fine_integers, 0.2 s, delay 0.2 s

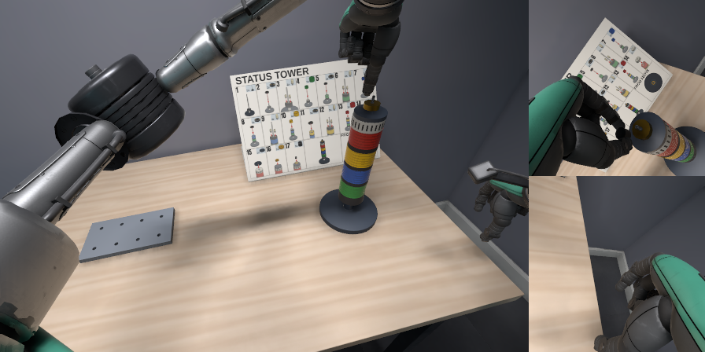R 597 -199 849, 0 0 -100, 100 1 0, 40, tips 15 9 124, 15 84 125, 6 44 74, -10 40 66, -21 39 60. L 595 60 1093, 0 1 -100, -99 -17 0, 2, tips 16 -35 125, 16 -59 126, 6 -45 65, -10 -42 58, -22 -41 52. Base. Head 25 33. Camera 155 37 1263, 66 35 -66, 41 -91 -7
59682,-19944,84880,-22125,-22292,-47,3991,1476,895,12398,1486,8396,12495,618,4377,7417,-985,4024,6608,-2145,3936,5967,59547,6033,109339,-23981,20202,16,238,1633,-3466,12492,1626,-5921,12583,635,-4489,6469,-1033,-4169,5762,-2154,-4128,5221,0,0,0,4300,5718

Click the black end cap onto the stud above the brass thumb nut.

59701,-19937,84880,-22123,-22291,-48,3985,1424,831,12395,1481,8402,12491,620,4378,7428,-993,4097,6547,-2114,3953,5889,60472,4765,108944,-24034,20126,6,0,1724,-4378,12250,1775,-4970,12298,632,-4498,6472,-1052,-4188,5745,-2115,-4129,5209,2,0,1,4294,5718
